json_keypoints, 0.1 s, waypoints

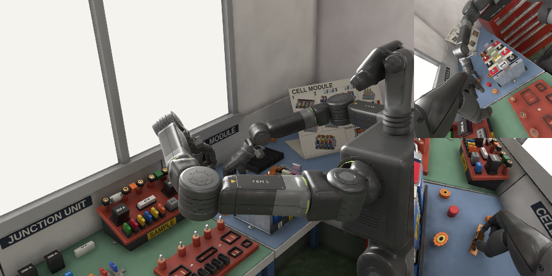R 585 5 871, 0 0 -100, 65 76 0, 7, tips 15 31 124, 16 63 125, 6 44 67, -9 40 60, -21 40 54. L 488 233 1055, 0 0 -100, -1 100 0, 24, tips 15 -19 124, 15 -74 126, 6 -43 74, -10 -40 66, -22 -39 59. Base. Camera -412 1020 1724, 68 -61 -41, -69 -72 -8
{"right": {"points": [585.5, 5.4, 990.6, 576.6, -5.0, 870.6, 594.2, 15.8, 870.6], "thumb": [15.4, 31.0, 123.9], "index": [15.8, 63.0, 125.3], "middle": [6.3, 43.7, 67.4], "ring": [-9.5, 40.5, 59.5], "little": [-21.2, 39.7, 54.0]}, "left": {"points": [488.2, 232.6, 1175.1, 487.7, 255.0, 1055.2, 488.0, 210.8, 1055.1], "thumb": [15.1, -19.3, 124.4], "index": [14.8, -73.9, 125.6], "middle": [6.4, -43.1, 73.6], "ring": [-9.8, -40.2, 66.1], "little": [-21.6, -39.2, 59.1]}, "base": [0.0, 0.0, 0.000]}

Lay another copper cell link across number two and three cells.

{"right": {"points": [563.0, 5.3, 1075.7, 556.5, -2.4, 955.7, 569.4, 12.9, 955.7], "thumb": [17.0, 43.2, 120.2], "index": [17.4, 51.2, 121.8], "middle": [6.4, 44.2, 63.4], "ring": [-10.0, 41.8, 56.3], "little": [-21.2, 40.8, 51.8]}, "left": {"points": [488.4, 233.0, 1175.1, 487.6, 255.3, 1055.1, 487.9, 210.6, 1055.2], "thumb": [15.3, -18.5, 124.6], "index": [14.8, -73.8, 125.6], "middle": [6.4, -43.3, 73.3], "ring": [-9.8, -40.3, 66.1], "little": [-21.4, -39.2, 59.1]}, "base": [-0.4, 0.1, 0.000]}
